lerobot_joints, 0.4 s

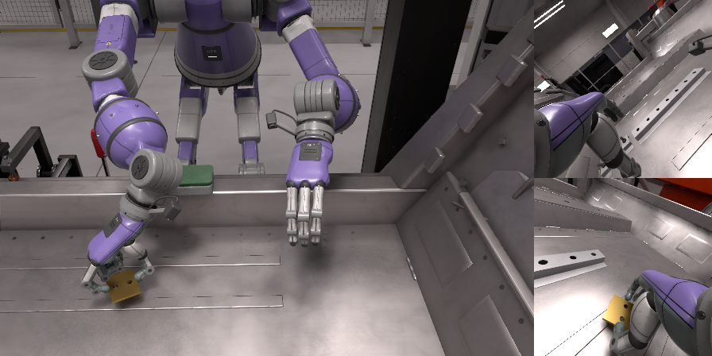R joints 115 2 -86 35 -140 77 -72, 757 -118 318, 16 8 -98, 45 -89 0, 27, tips 17 18 108, 17 76 108, 6 44 63, -10 41 57. L joints 88 25 -24 85 27 -63 8, 755 196 457, 39 1 -92, -90 21 -37, 84, tips 15 3 124, 21 -96 125, 4 -96 125, -12 -97 122. Torso joints 193. Camera 1277 127 947, -80 2 -60, 2 100 0
{"right_j1.pos": 114.8, "right_j2.pos": 2.4, "right_j3.pos": -86.2, "right_j4.pos": 35.0, "right_j5.pos": -140.5, "right_j6.pos": 77.4, "right_j7.pos": -71.9, "right_grip.pos": 28, "right_thumb_x.pos": 17.1, "right_thumb_y.pos": 18.0, "right_thumb_z.pos": 108.2, "right_index_x.pos": 17.1, "right_index_y.pos": 76.4, "right_index_z.pos": 108.2, "right_middle_x.pos": 6.3, "right_middle_y.pos": 43.7, "right_middle_z.pos": 63.5, "right_ring_x.pos": -9.8, "right_ring_y.pos": 41.4, "right_ring_z.pos": 56.7, "left_j1.pos": 87.8, "left_j2.pos": 25.2, "left_j3.pos": -24.1, "left_j4.pos": 85.4, "left_j5.pos": 26.7, "left_j6.pos": -62.7, "left_j7.pos": 8.3, "left_grip.pos": 88, "left_thumb_x.pos": 14.9, "left_thumb_y.pos": 2.7, "left_thumb_z.pos": 124.1, "left_index_x.pos": 20.9, "left_index_y.pos": -96.3, "left_index_z.pos": 125.0, "left_middle_x.pos": 3.8, "left_middle_y.pos": -96.4, "left_middle_z.pos": 125.0, "left_ring_x.pos": -12.3, "left_ring_y.pos": -97.4, "left_ring_z.pos": 121.7, "t1.pos": 193.4}

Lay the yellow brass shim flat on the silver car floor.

{"right_j1.pos": 115.8, "right_j2.pos": 3.1, "right_j3.pos": -87.3, "right_j4.pos": 44.0, "right_j5.pos": -140.1, "right_j6.pos": 75.8, "right_j7.pos": -76.8, "right_grip.pos": 13, "right_thumb_x.pos": 17.6, "right_thumb_y.pos": 38.3, "right_thumb_z.pos": 100.2, "right_index_x.pos": 20.3, "right_index_y.pos": 55.4, "right_index_z.pos": 99.1, "right_middle_x.pos": 6.3, "right_middle_y.pos": 44.7, "right_middle_z.pos": 62.8, "right_ring_x.pos": -9.8, "right_ring_y.pos": 42.3, "right_ring_z.pos": 55.8, "left_j1.pos": 87.7, "left_j2.pos": 25.2, "left_j3.pos": -24.1, "left_j4.pos": 85.4, "left_j5.pos": 26.7, "left_j6.pos": -62.7, "left_j7.pos": 8.3, "left_grip.pos": 88, "left_thumb_x.pos": 14.9, "left_thumb_y.pos": 2.8, "left_thumb_z.pos": 124.0, "left_index_x.pos": 20.9, "left_index_y.pos": -96.3, "left_index_z.pos": 125.0, "left_middle_x.pos": 3.8, "left_middle_y.pos": -96.2, "left_middle_z.pos": 125.0, "left_ring_x.pos": -12.2, "left_ring_y.pos": -97.4, "left_ring_z.pos": 121.7, "t1.pos": 193.4}
